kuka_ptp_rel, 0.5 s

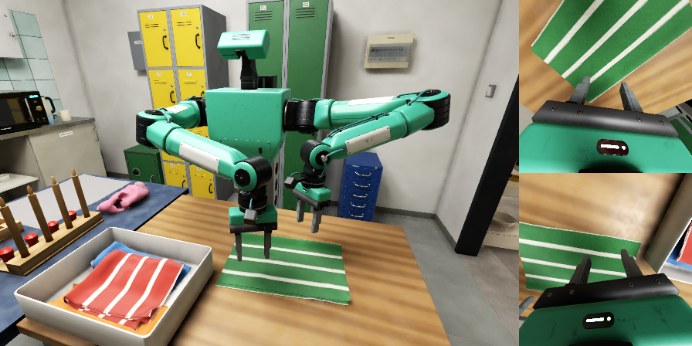R joints 92 -9 -100 64 -90 78 49, 614 188 99, 11 3 -99, 42 -91 2, 57. L joints 115 66 -125 130 85 -70 16, 451 305 105, 9 -3 -100, -72 -70 -4, 58. Torso joints 593. Base. Camera 1081 338 516, -89 -25 -38, -27 96 0

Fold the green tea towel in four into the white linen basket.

R: PTP_REL {A1 -0.85, A2 -4.38, A3 -1.38, A4 -3.68, A5 -2.16, A6 -1.14, A7 9.75}
L: PTP_REL {A1 -3.75, A2 -1.82, A3 1.17, A4 3.82, A5 -7.35, A6 1.26, A7 28.37}
